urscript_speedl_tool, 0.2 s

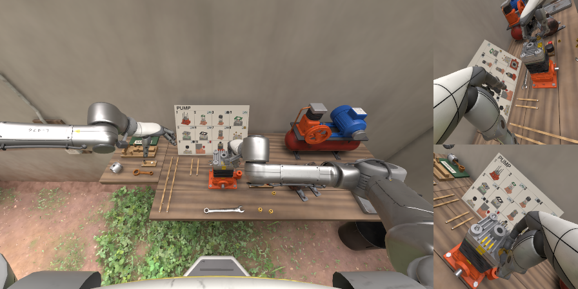R 70 563 395, -1 100 -1, -24 1 97, 1, tips 18 39 122, 20 64 123, 7 48 68, -11 46 61. L -233 501 415, 0 100 0, -79 0 -62, 104, tips 9 10 133, 25 -111 135, 7 -113 136, -11 -113 132. Base. Head 0 49. Camera 781, 0 75 66, 100 0 0

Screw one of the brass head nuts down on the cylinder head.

speedl(in_tool([0.003, -0.004, -0.002, -0.01, 0.01, 1.18]), a=5) # right
rq_move(255) # right
set_thumb([0.000, 0.000, 0.000]) # right
set_index([0.000, 0.000, 0.000]) # right
set_middle([0.000, 0.000, 0.000]) # right
set_ring([0.000, 0.007, -0.001]) # right
speedl(in_tool([-0.002, 0.002, 0.001, 0.00, 0.00, 0.00]), a=5) # left
rq_move(1) # left
set_thumb([0.000, 0.000, 0.000]) # left
set_index([0.000, 0.000, 0.000]) # left
set_middle([0.000, 0.000, 0.000]) # left
set_ring([0.000, 0.000, 0.000]) # left
set_base([0.000, 0.000, 0.00])
set_head([0.00, 0.00])
